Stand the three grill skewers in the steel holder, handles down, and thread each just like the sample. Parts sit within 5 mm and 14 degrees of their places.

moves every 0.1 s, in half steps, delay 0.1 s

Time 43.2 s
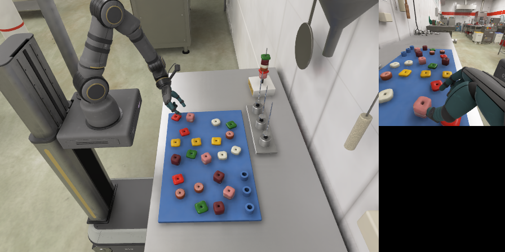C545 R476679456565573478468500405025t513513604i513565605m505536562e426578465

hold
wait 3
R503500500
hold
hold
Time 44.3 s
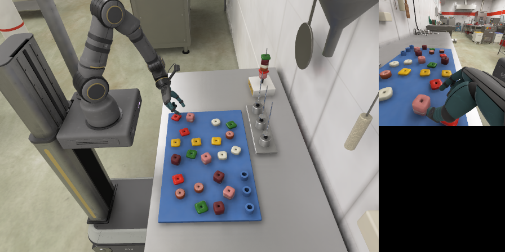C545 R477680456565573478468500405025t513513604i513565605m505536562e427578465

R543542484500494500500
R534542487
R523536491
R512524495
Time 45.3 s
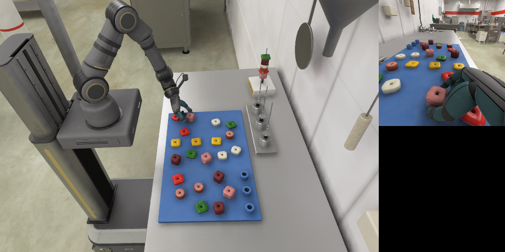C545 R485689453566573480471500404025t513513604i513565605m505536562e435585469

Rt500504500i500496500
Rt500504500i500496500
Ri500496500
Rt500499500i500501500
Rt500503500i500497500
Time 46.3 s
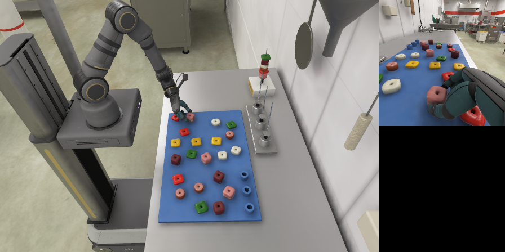C545 R485689454566573480471500404016t513519604i513559605m505537559e435585469

R543420502500496500500m500500497
R571412505500494500500
R594412509500494500500t501508499m500500497
R603414508500492500500
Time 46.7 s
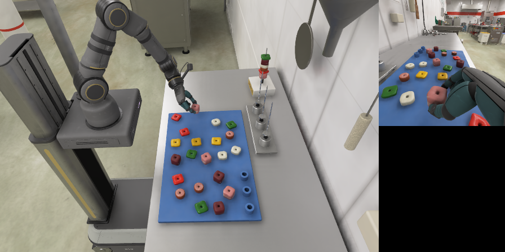C545 R493676455566573482473500404016t512519604i513559605m505537556e430580464

R604414510500490500500
R606414508501488498500
R604414510501486498500m500501499
R606416508501486498500
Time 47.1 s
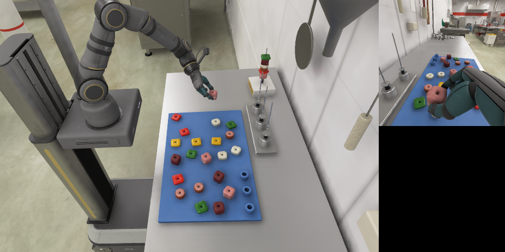C545 R511661457566573486479501402016t513519604i513558605m505537554e430579460

R604414510500484500500
R606414508498484499500
R604416510498482499500
R603418508501482498500
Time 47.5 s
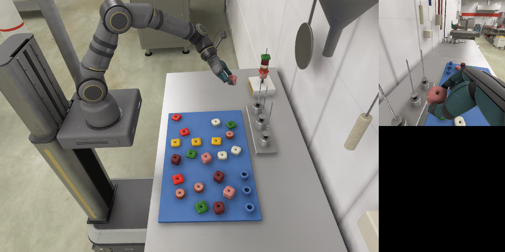C545 R530646459567574492487500401016t513519605i513558605m505538553e434580459

R589428507501482498500
R571442505501484498500
R543464502
hold
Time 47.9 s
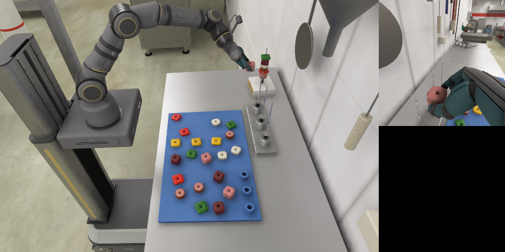C545 R544634460568574499497501400016t513519605i513558605m505538553e440584458

hold
R501500498
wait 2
R523502498
R544504498
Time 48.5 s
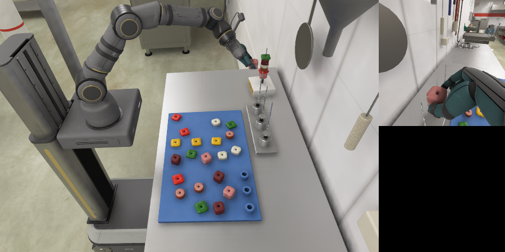C545 R546632461568573499498501400016t513519605i513558605m505538553e441585458

R557510498
R552514497
R534516497
R517520499
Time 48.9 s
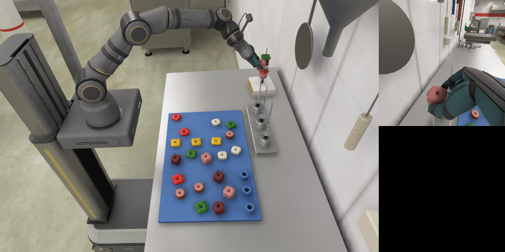C545 R554634461568573499498501400016t513519605i513558605m505538553e448593460

R504524498
R501532498
R500552497
R500572497
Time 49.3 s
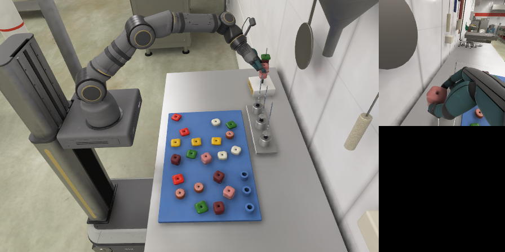C545 R556638461568573499498501400016t513519605i513558605m505538553e450595460

R498586499
R498592499
R498590499e514528517
R498592499
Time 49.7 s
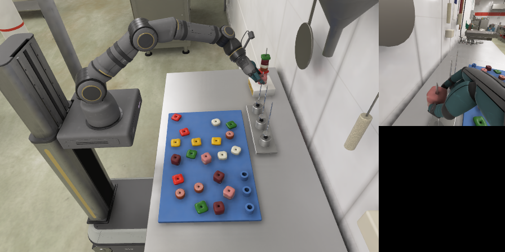C545 R556652460568573499498501400016t513519605i513558605m505538553e452599461

R500590500
R500588497
R500568497
R500544497
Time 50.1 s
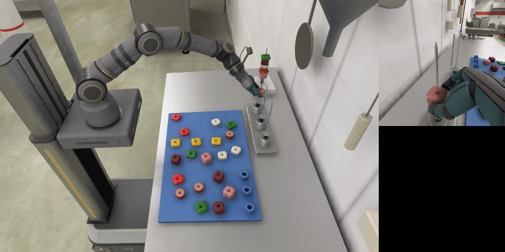C545 R556668461568573499498501400016t513519605i513558605m505538553e455605464

hold
R498506499
hold
hold
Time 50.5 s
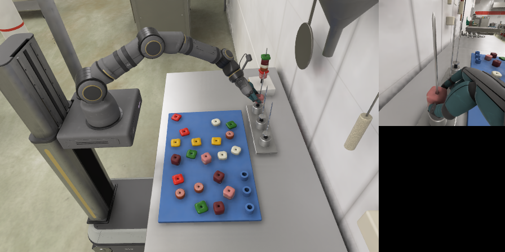C545 R556674460568573499499501400016t513519605i513558605m505538553e456608464

hold
hold
hold
R500498497
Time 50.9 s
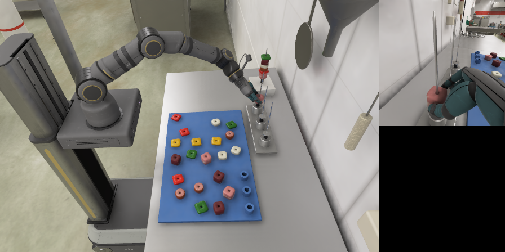C545 R556674461568573500499501400016t513519605i513558605m505538553e456608464

hold
hold
Rt500504499i500496499
R498500499t500501500i500500501
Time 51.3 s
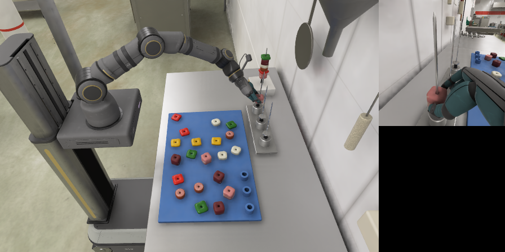C545 R556674460568573500499501400016t513519605i513558605m505538553e456607464

Rt500499500i500501500
Rt500498500i500501500
Rt500498500i500502499
Rt500497500i500503500
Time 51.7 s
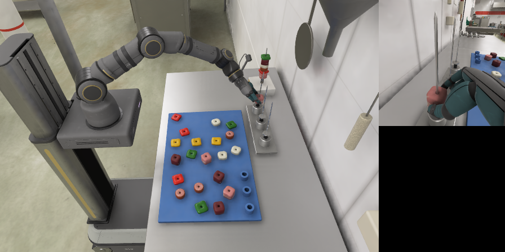C545 R556674460568573500499501400019t513518605i513560605m505538553e456607464

R498500499t500493500i500507500m500499503
R494500498m500500505
R470496498m500500505
R443492499500502500500m500500505
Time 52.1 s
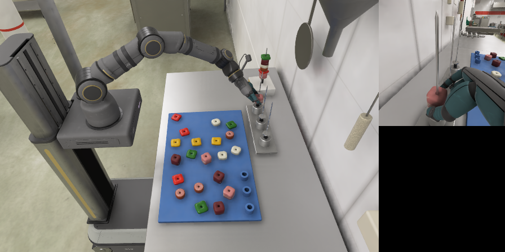C545 R556674460568573499499501400026t512512605i512566605m505537556e455607464

R411492503500510500500m500500504
R390500504500522500500m500499504
R376506505500530500500
R368510504499536502500m500500501
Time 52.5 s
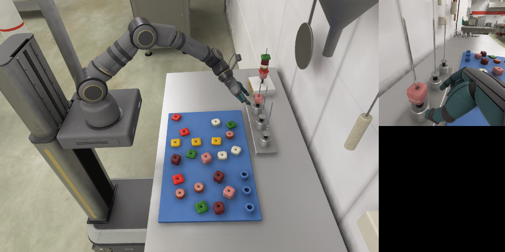C545 R543674461568573496494501400029t512510605i512567605m505537561e449598465

R366512504499536502500
R366512504499534502500e460470519
R366512504499532502500e459470518
R366512504499530502500
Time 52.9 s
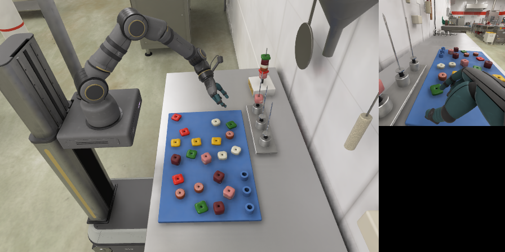C545 R520676461566573483474501404029t512510605i512567605m505537562e442591468

R367512503499526502500
R367514503499522502500
R367512503499518502500
R367512503500516500500
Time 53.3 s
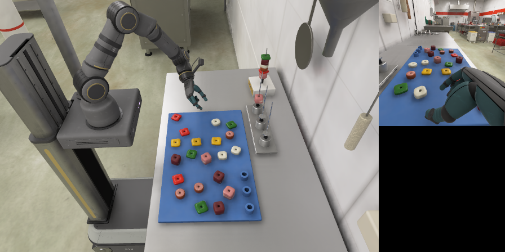C545 R496678462563573472459500409029t512510605i512567605m505537562e435586470

R367512503500512500500
R370512502502510501500
R387512501500506503500
R409510499
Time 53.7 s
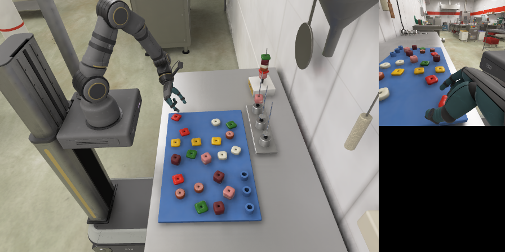C545 R473680462561572468453501412029t512510605i512567605m505537562e428581470

R445506500
R474502499
hold
hold
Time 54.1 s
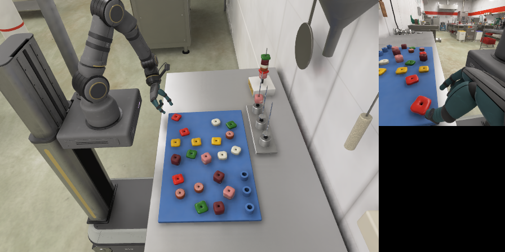C545 R460681462560573467452500413029t512510605i512567605m505537562e425580471

hold
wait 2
R503500500
hold
hold
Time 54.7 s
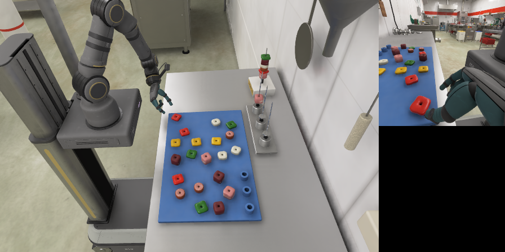C545 R461681462560573467451500413029t512510605i512567605m505537562e425580471

hold
R515510489
R531522479
R542536475
R541540477
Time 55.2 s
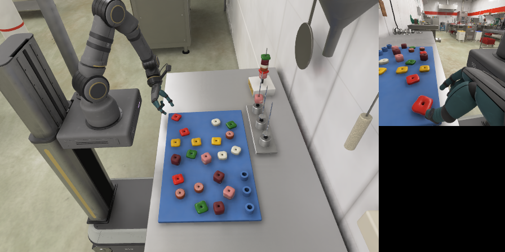C545 R463683461560573467451500413029t512510605i512567605m505537562e427581471

R531540482
R520536486
R509524492
hold
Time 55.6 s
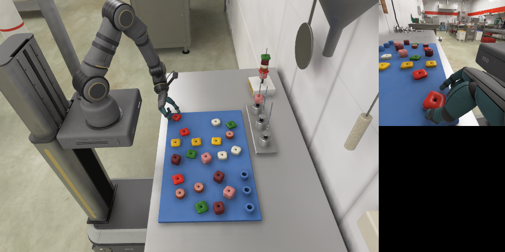C545 R469690458559573467451500413029t512510605i512567605m505537562e432586474

R503506497i500501500
Rt498501500
hold
Rt498503500i499498500
Rt498505500i499495500
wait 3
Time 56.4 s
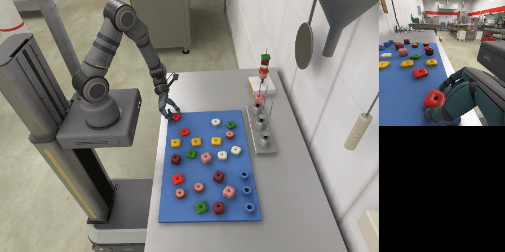C545 R469691458560573466451500413028t514511605i513567605m505537562e433586474

Rt499505500i500495500
hold
Rt498505500
Rt498505500
hold
Rt498506500i499500500
Rt498506499
R504506498
Rt498507499
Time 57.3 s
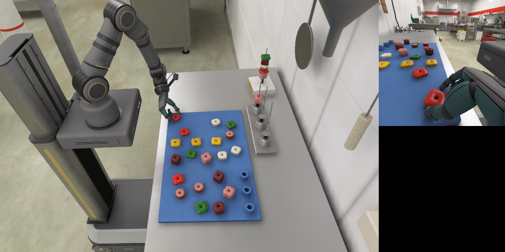C545 R469691458560573466451500413025t515514605i513567605m505537562e433586474

hold
hold
Rt498504500
Rt498504500
Rt498505500
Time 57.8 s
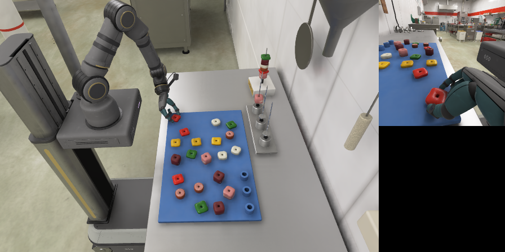C545 R469691458560573466451499413021t515518605i513567605m505537562e433587474

hold
Rt498506500i499500500
Rt498507499
hold
Rt498507499
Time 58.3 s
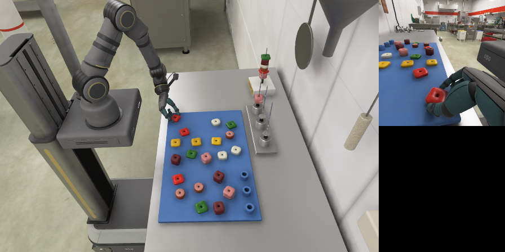C545 R469691458560573467451500413020t515520605i513568605m505537562e433586474

Rt498504499i500497500
Rt498508498i500493500m500500498
Rt498511497i500490499m500500497
R503504497
Rt499510497m500500497
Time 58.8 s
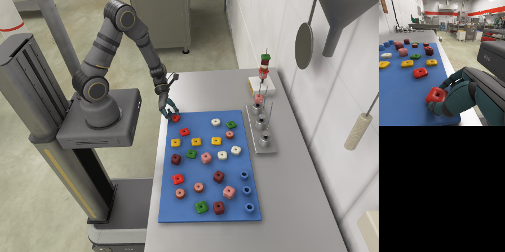C545 R469691458560573466451500413017t515522605i513567605m505537561e433587474

R504502498m500500497
R504496498
R508472499
R517444499t500508498i501490499m500500497
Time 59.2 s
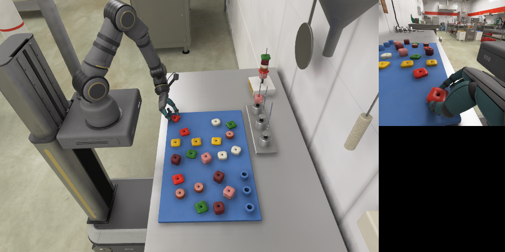C545 R469691458559573466451500413016t514524604i513567605m505537557e433586474

R545424499t500505499i501493499
R577420499500498500500t500502500i501495500
R601422501500496500500m500500501
R611424502500492500500t500504499
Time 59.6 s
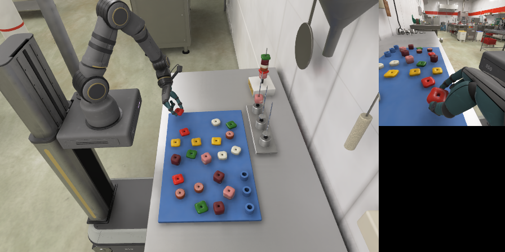C545 R476680458560573467451500413017t513523604i513567605m505537554e429581468

R614426502498490499500t501507498i500494499m500500501
R614426502500488497500t501508498i500493499
R614426502500484497500t501508498i500492499m500501498
R612426501501480498500t501509498i501491499
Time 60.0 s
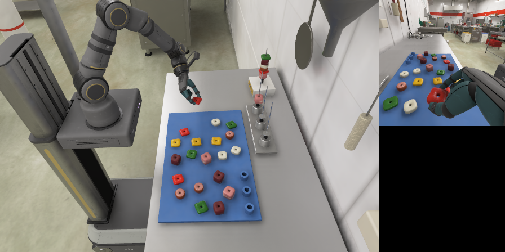C545 R495666459561573470456500410017t514523604i513567605m505537556e430580465

R612428501500478500500i501490499
R613428499500476500500m500500499e515508497
R615428500500472500500m500500499
R614426502500468497500
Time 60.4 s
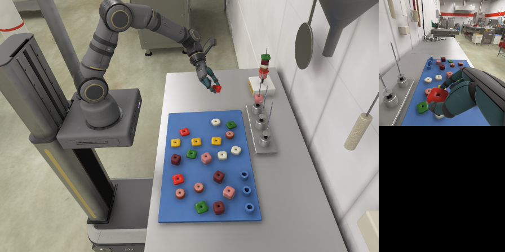C545 R515654459564574477467500406017t514523604i513566605m505538554e433581463

R612428501500466497500
R609430501501464498500
R597438500501468498500
R577450499501472498500
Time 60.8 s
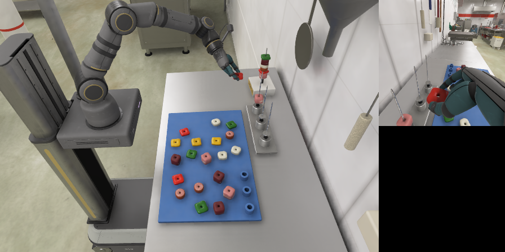C545 R535641460567573490486500401017t514523604i513566605m505538553e437583461

R547470497
R523486498
R506496500t501507498i500493499
Rt501504499i500496499
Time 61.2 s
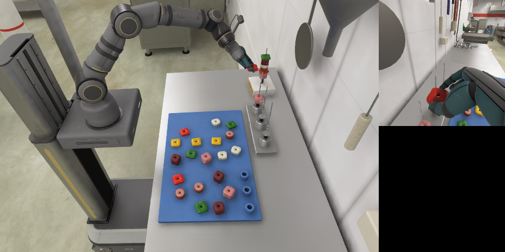C545 R545634460568573498497500400017t514523604i513566605m505538553e440585460

R500500500500498500500i500497500m500499502
Rm500499503
Ri501496500
R503500500t500503500m500500502
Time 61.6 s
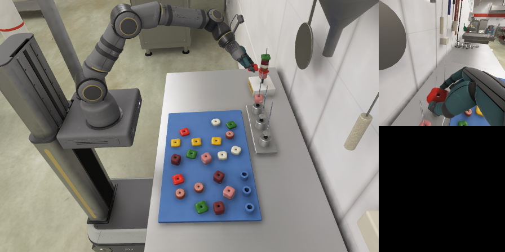C545 R545634461568573499498500400017t514523604i512567605m505537554e440585460

R520500501
R541502504
R554508504
R554514504t500505499
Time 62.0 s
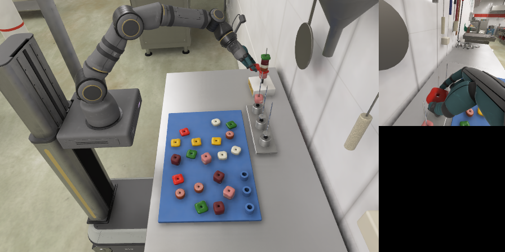C545 R548634461568573499499500400018t514522605i513567605m505537556e443588460

R536518501t500506499i500494500
R518520500t500507498m500500499
R504524498t500506499
R498532499t500504499i500496500
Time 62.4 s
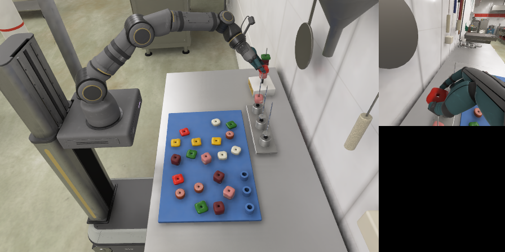C545 R556637462568573499498500400017t514522605i512567605m505537556e449595462

R498552499
R498574499m500500501
R500590497
R500596497
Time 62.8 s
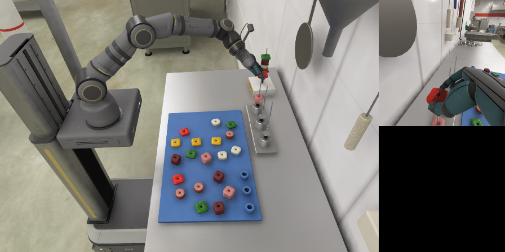C545 R556646462568573499499500400017t514522605i512567606m505537556e450597462

R501596498
R498592499
R498572499e513530516
R498546499
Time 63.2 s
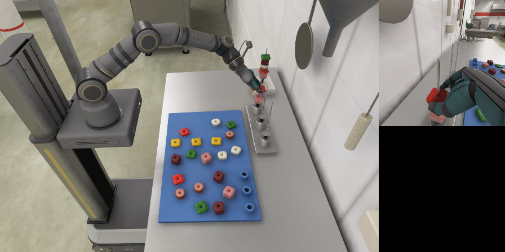C545 R556663462568573499499500400017t514522605i512567606m505537556e453602464

R498520499
hold
hold
R501500498
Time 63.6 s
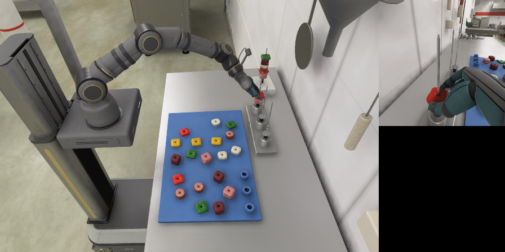C545 R555668462568573499499500400017t514522605i512567606m505537556e454605465

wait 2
Rt500503499i501496499
R500502497t500501500i500499500
Rt500499500i500501500
Rt500499500i500502500
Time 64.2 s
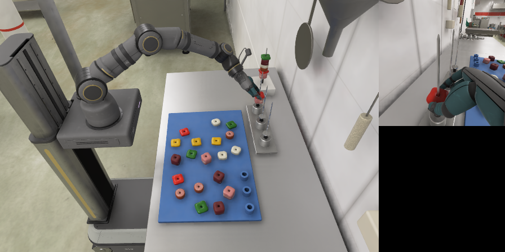C545 R556669462568573499499500400018t514522605i512567605m505537556e454605465

Rt500498500i500502500
Rt500497500i500503500
R498500499t500493500i500505500m500500501
R493498499t499487500i500507500m500500503
